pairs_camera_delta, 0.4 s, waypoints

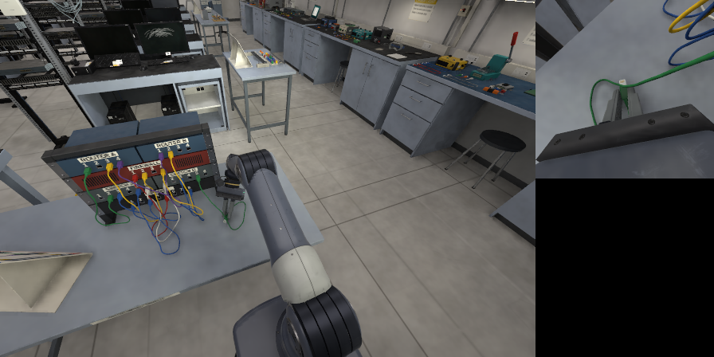R -173 154 879, -17 99 2, -97 -17 16, 13. Base. Head -20 45. Camera 753, 0 -71 -71

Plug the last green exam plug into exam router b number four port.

position x=+1 y=-33 z=-15 rotation rx=+0.3 ry=+2.3 rz=+2.1 grip=-13 | base forward=+0 left=+0 turn_left=+0.0
